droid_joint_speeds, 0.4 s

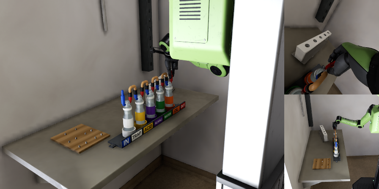R joints 16 35 93 -91 58, 510 -468 985, -1 -5 -100, 45 -89 4, 19, tips 14 30 124, 24 62 125, 6 65 126, -10 43 57. Torso joints 826. Base. Camera -276 602 1344, 65 -69 -33, -74 -67 -4

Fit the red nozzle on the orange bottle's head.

[0.10, 0.02, 0.06, -0.23, 0.11, 0.76, 0.000, 0.000, 0.000, 0.000, 0.000, 0.000, 0.000, -0.003, 0.000, 0.000, -0.003, 0.015, 0.000, 0.000, 0.000, 0.000]
